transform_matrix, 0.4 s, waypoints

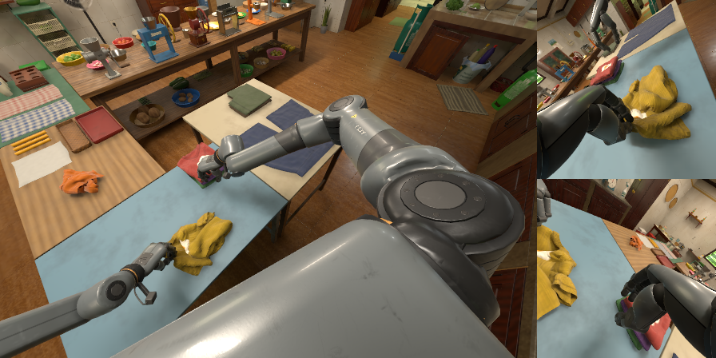R 590 -12 171, 4 6 -100, 56 82 7, 30, tips 17 23 123, 26 70 124, 6 70 124, -15 70 121. L 380 229 101, 5 -5 -100, -82 57 -7, 0, tips 16 -45 120, 25 -58 124, 6 -57 124, -13 -53 121. Base. Camera 113 -32 798, 49 -25 -83, -46 -89 0
right matrix: -0.824 0.565 0.041 0.590 0.566 0.822 0.057 -0.012 -0.001 0.070 -0.998 0.171; gripper: 0.030; thumb: 0.017 0.023 0.123; index: 0.026 0.070 0.124; middle: 0.006 0.070 0.124; ring: -0.015 0.070 0.121
left matrix: -0.575 -0.816 0.054 0.380 -0.818 0.573 -0.049 0.229 0.010 -0.072 -0.997 0.101; gripper: 0.000; thumb: 0.016 -0.045 0.120; index: 0.025 -0.058 0.124; middle: 0.006 -0.057 0.124; ring: -0.013 -0.053 0.121
base: 0.000 0.000 0.000

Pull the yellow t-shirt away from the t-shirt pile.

right matrix: -0.887 0.461 0.030 0.582 0.462 0.885 0.055 -0.002 -0.002 0.063 -0.998 0.161
left matrix: -0.553 -0.832 0.054 0.387 -0.833 0.551 -0.047 0.237 0.010 -0.071 -0.997 0.064; thumb: 0.021 -0.068 0.108; index: 0.024 -0.041 0.117; middle: 0.006 -0.049 0.120; ring: -0.013 -0.054 0.121
